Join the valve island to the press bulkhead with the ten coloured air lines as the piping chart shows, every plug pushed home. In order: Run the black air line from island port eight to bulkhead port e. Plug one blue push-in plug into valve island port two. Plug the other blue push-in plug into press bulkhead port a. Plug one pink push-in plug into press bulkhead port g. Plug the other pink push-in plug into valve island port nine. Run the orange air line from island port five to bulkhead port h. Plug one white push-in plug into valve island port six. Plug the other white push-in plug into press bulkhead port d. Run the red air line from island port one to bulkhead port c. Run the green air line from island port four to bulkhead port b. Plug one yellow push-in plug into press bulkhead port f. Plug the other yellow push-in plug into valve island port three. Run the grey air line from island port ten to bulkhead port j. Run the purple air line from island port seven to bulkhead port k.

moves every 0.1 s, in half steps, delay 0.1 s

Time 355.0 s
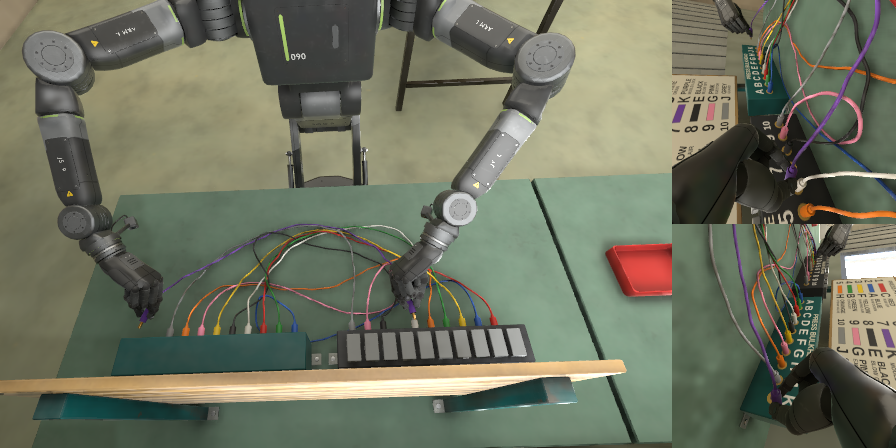C560 R391682300492569428599498488002t518534625i516558626m507545563r490543556l478542550e364604399 L532683304511569429598502517001t516464624i518442625m506455562r490457556l478459551e591608394

R513514484500480500500e525534473 L478514485500520502500i501510497
R508516490500488500500e519532481 L490518492500514502500t500490497
R504512496498494500500 L498514496500508500500
R502506500 L502508500
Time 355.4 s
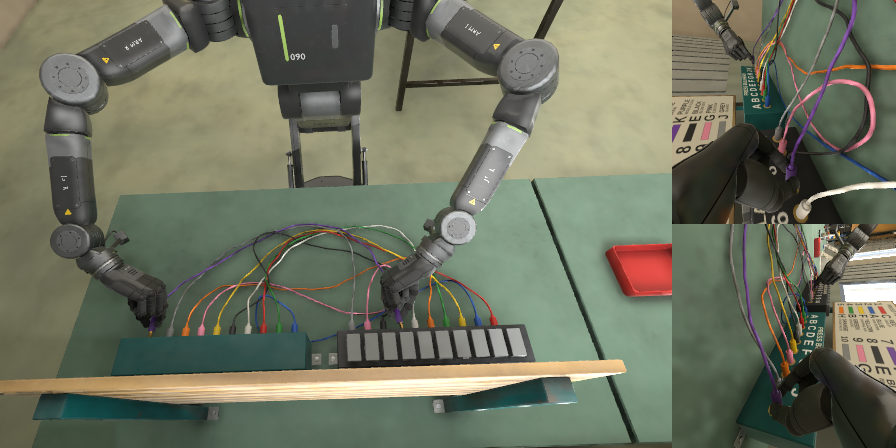C560 R394687297504570428600498504002t517534624i517558626m507545563r490543556l478542550e369610393 L526687301500570428600502502002t519465624i516441626m506455562r490457556l478459551e584607388

R502502500500500500500 L502502502
Lt499490497
hold
hold
